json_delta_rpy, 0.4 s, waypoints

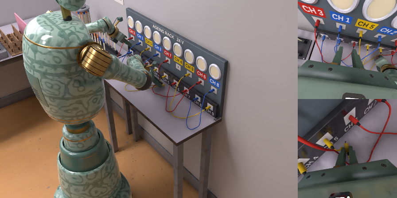R 525 -25 29, 55 -35 -76, -54 -84 -1, 11. L 489 238 205, 64 -1 -76, -1 -100 0, 28. Base. Camera -422 -1339 1149, 44 67 -60, 81 -58 -5

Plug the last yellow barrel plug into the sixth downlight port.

{"right": {"position": {"x": -10.3, "y": -37.9, "z": 73.8}, "rotation": {"roll": -0.2, "pitch": -0.2, "yaw": 12.9}, "grip": 0.00}, "left": {"position": {"x": -0.3, "y": -0.3, "z": 0.4}}}
